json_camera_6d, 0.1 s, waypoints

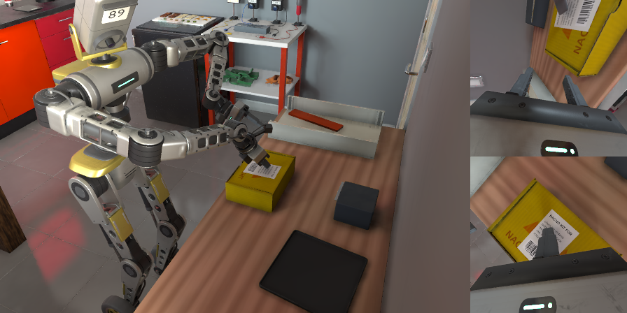R 106 27 1266, 51 50 70, 50 48 -72, 0. L 80 -91 1364, 81 59 -4, -41 62 66, 60. Base. Camera 841, -2 -82 -57
{"right": {"position": [0.106, 0.027, 1.266], "rotation": [0.695, -0.719, 0.005, 0.504, 0.482, -0.717], "gripper": 0.000}, "left": {"position": [0.080, -0.091, 1.364], "rotation": [-0.416, 0.518, -0.747, -0.415, 0.623, 0.663], "gripper": 0.060}, "base": [0.000, 0.000, 0.000]}

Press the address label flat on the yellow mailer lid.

{"right": {"position": [0.098, 0.031, 1.274], "rotation": [0.698, -0.716, -0.001, 0.495, 0.484, -0.721], "gripper": 0.000}, "left": {"position": [0.100, -0.116, 1.386], "rotation": [-0.416, 0.520, -0.746, -0.413, 0.623, 0.664], "gripper": 0.064}, "base": [0.000, 0.000, 0.000]}
